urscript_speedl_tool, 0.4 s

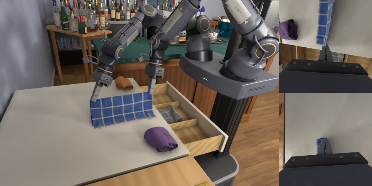R -181 415 675, -34 88 -34, -41 19 89, 2. L 72 416 763, -11 96 -26, -35 21 91, 2. Base. Camera 1301, 2 49 87, 100 -4 0

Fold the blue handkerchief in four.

speedl(in_tool([-0.026, 0.073, 0.038, 0.15, -0.03, 0.00]), a=5) # right
rq_move(255) # right
speedl(in_tool([-0.012, 0.075, 0.042, 0.15, -0.01, -0.01]), a=5) # left
rq_move(254) # left
set_base([0.000, 0.000, 0.000])
